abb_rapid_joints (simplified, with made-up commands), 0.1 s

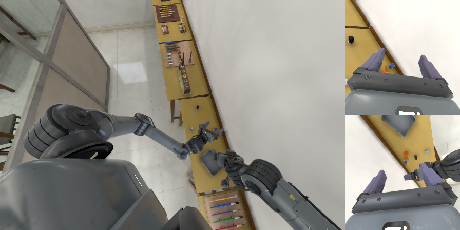R joints 90 35 -111 124 -62 -33 131, 424 -106 370, 37 14 -92, -64 75 -15, 94. L joints 22 12 -79 79 63 -36 -125, 539 28 269, 95 3 -33, 18 -88 44, 94. Torso joints 698. Base. Camera 195 44 1005, 23 28 -93, 78 -63 0
T_ROB_R: MoveAbsJ [89.6,35.3,-110.9,123.9,-61.7,-33.0,130.7], v10, fine, tool0;
T_ROB_R: g_MoveTo 94.0;
T_ROB_L: MoveAbsJ [21.6,11.5,-79.1,78.7,63.5,-35.8,-124.9], v10, fine, tool0;
T_ROB_L: g_MoveTo 94.0;
Set_torso [697.6];
Set_base [0.0,0.0,0.0];

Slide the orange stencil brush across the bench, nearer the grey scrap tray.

T_ROB_R: MoveAbsJ [89.6,35.3,-110.8,123.9,-61.8,-33.0,130.7], v10, fine, tool0;
T_ROB_L: MoveAbsJ [22.5,12.0,-83.8,78.2,65.8,-33.7,-133.9], v200, fine, tool0;
Set_base [-0.1,-0.1,0.0];
